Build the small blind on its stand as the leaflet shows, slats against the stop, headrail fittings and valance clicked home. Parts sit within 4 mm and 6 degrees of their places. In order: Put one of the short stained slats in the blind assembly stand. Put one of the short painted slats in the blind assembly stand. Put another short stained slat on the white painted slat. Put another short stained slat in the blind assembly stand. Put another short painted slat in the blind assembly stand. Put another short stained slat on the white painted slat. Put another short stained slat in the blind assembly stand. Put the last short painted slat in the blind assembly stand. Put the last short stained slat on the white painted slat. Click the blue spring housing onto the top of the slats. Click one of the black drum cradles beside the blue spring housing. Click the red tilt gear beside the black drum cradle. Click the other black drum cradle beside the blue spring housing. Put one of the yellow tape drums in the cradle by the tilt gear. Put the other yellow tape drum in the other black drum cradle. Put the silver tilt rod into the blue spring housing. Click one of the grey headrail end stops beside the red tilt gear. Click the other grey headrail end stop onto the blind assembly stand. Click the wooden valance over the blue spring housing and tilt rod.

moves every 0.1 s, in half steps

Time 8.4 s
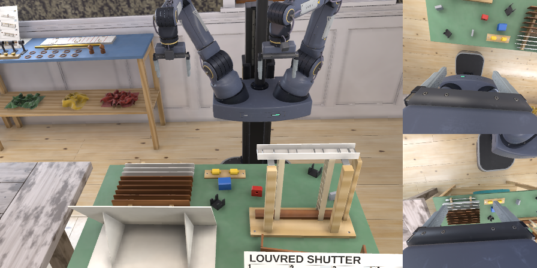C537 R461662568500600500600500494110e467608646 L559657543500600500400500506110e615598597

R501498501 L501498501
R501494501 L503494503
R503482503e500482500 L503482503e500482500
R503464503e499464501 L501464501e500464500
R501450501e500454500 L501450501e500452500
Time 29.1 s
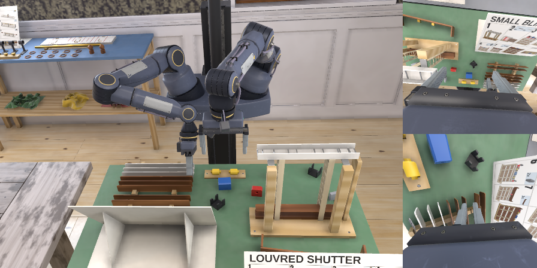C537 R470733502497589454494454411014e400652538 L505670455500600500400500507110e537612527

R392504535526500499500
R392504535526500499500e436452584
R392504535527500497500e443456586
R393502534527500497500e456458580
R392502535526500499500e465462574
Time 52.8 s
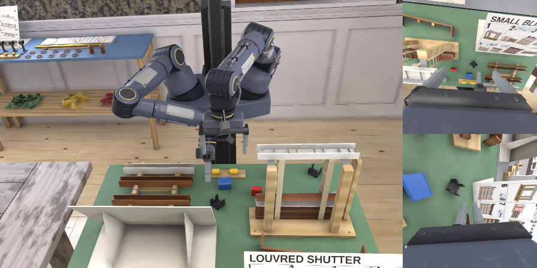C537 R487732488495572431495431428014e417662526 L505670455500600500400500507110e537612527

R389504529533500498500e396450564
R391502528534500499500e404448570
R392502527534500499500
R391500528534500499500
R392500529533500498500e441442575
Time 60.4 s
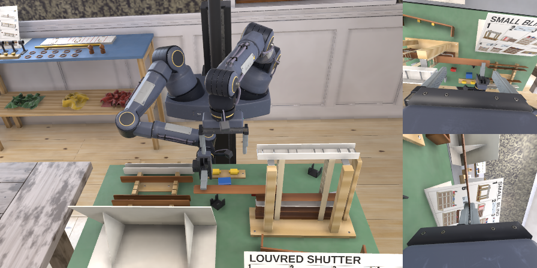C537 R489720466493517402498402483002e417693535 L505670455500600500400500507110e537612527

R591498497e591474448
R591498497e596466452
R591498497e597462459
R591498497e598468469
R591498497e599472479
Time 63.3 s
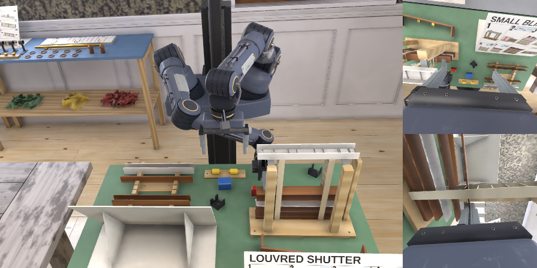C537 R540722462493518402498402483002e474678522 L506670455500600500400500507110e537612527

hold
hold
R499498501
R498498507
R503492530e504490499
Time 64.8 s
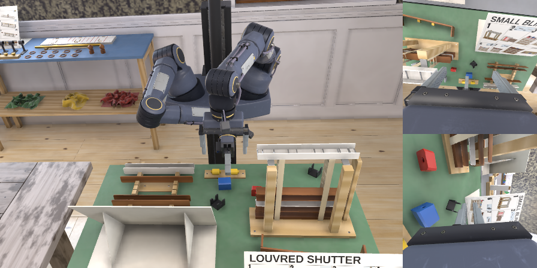C537 R506728493494553415496415447014e439671520 L506670455500600500400500507110e537613527

R391512543536500498500e374476533
R390510539536502498500e367468544
R387508539536502498500e366460558
R387506539538500498500e368448572
R389506540538500498500e379444584 Le497506497
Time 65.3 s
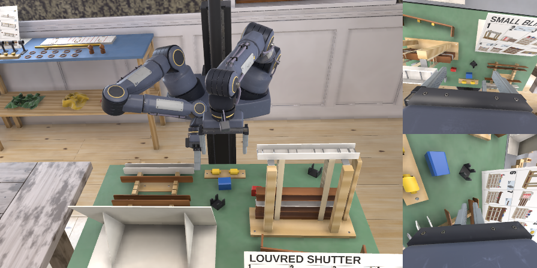C537 R478730503496577436495436423014e406661533 L505670455500600500400500507110e537612527

R390506539536500498500e394438592
R390504539536500498500e408428598
R390504539537500499500e421424600
R390502539536500498500e443426599
R391504541536502498500e457430592
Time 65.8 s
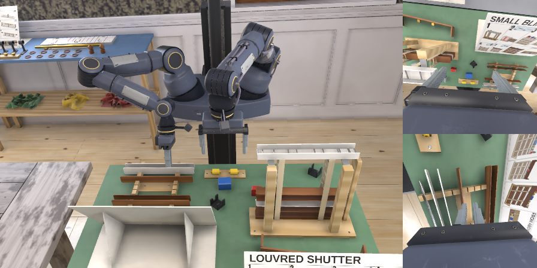C537 R449732514498593464494464407014e384643558 L505670455500600500400500507110e537612527

R391502541536500498500e471438585
R391506541534500499500e477456574
R394514541531500499500e482474561
R398522542526500499500e484490554
R404528540521500500500e483504547
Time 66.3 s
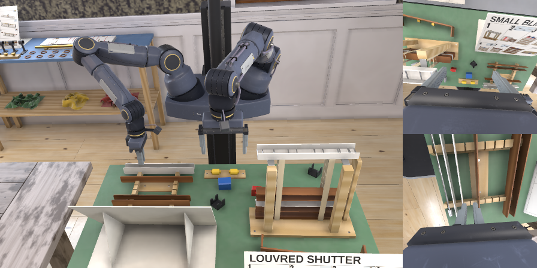C537 R421735524500600492493492401014e377633578 L505670455500600500400500507110e537613527

R429526531516500499500
R452518521510500499500
R478508512
R490504507501498501500
hold
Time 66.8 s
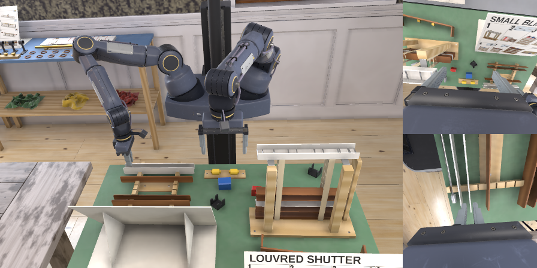C537 R409739529501600499493500400014e375634583 L505670455500600500400500507110e537612527

R501498501501500501500
hold
hold
R503512500
R501526499
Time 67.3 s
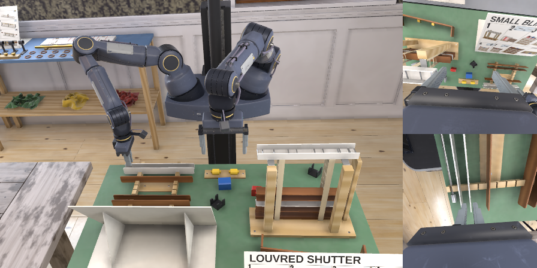C537 R409740529500600500493500400014e375635582 L505670455500600500400500507110e537612527

R501536499
R503538500
R503534503
R503528503
R501514501
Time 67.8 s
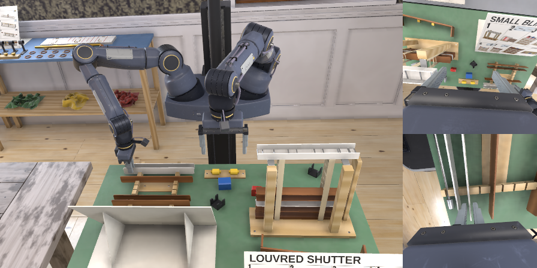C537 R409750529500600500493500400014e375642579 L505670455500600500400500507110e537612527

hold
hold
R501498501500500500486
hold
hold
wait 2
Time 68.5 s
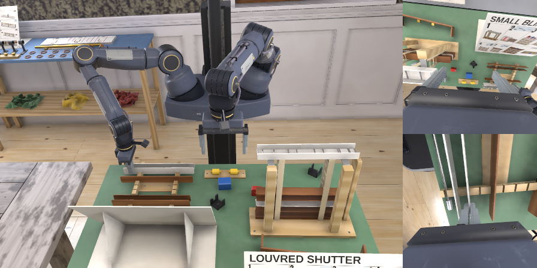C537 R409750529500600500493500400002e374642579 L505670455500600500400500507110e537612527

hold
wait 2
R507476502e501490504
R513452499497500500500e504472510
R523434490493500501500e508458509
R531430478487500501500
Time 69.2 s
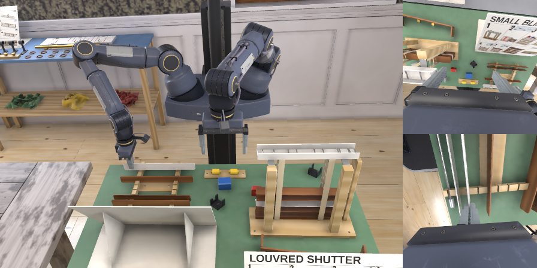C537 R411742528500600498493498400002e375637581 L505670455500600500400500507110e537612527

R538442461477500502500
R541458450467500502500
R541466444462500502500e502498496
R542466441462500502500e499510493
R542468441463500501500
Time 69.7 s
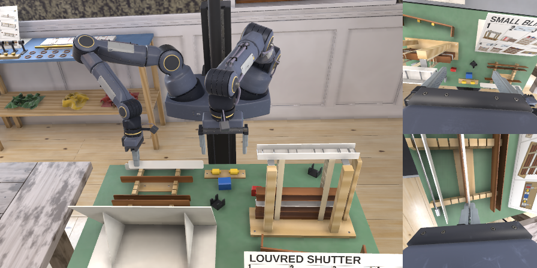C537 R421731515498596471493471405002e377633580 L505670455500600500400500507110e537613527

R542468441462500502500
R543466443462500502500
R544466444462500502500e493552480
R543468443462500502500e493564477
R546470443462500502500e496572471
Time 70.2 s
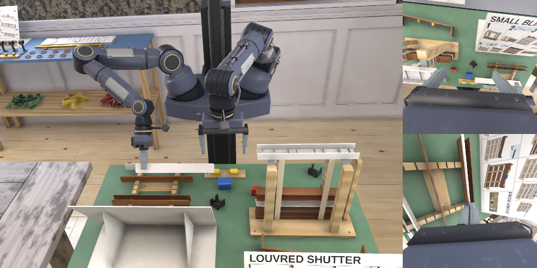C537 R431723499496581441494441419002e376643575 L505670455500600500400500507110e537613527

R547472445463500504500
R550472445463500504500
R551478446462500502500
R553480448462500502500
R555482448463500504500e530584452
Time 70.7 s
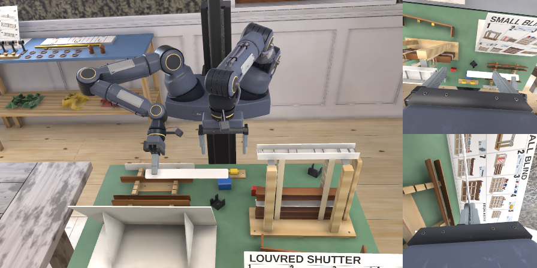C537 R444717484494557418495418443002e379662563 L505670455500600500400500507110e537613527

R558484448463500504500e538586453
R560488447462500502500
R562486450462500502500
R566488460467498502500
R570488467473498503500
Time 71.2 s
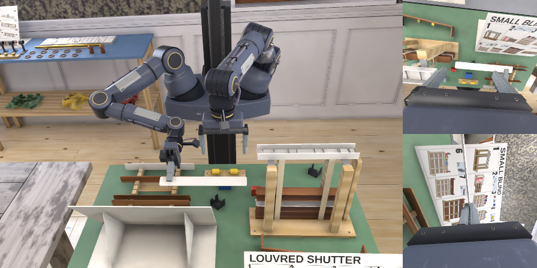C537 R459714471493528404498404472002e391681551 L505670455500600500400500507110e537612527

R575492479480500502500
R573496489489500502500
R563498495494500500500e551528467
R547498498497500500500
R528498502
